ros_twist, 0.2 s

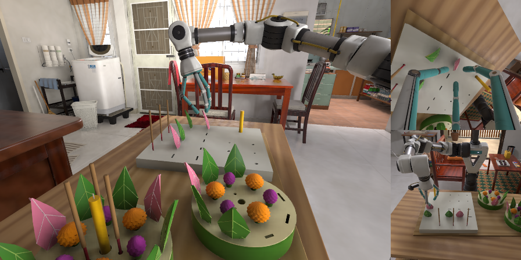R 640 -318 905, -31 -1 -95, -95 -4 31, 42, tips 0 -27 200, 24 14 199, -24 14 200. Camera 490 442 1105, 22 -91 -35, -97 -23 0

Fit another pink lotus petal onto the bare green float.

twist: {linear: {x: -0.012, y: -0.011, z: -0.041}, angular: {x: 0.00, y: 0.00, z: 0.00}}
gripper: {position: 0.042}
thumb: {thumb_x: 0.000, thumb_y: 0.000, thumb_z: 0.000}
index: {index_x: 0.000, index_y: 0.000, index_z: 0.000}
middle: {middle_x: 0.000, middle_y: 0.000, middle_z: 0.000}
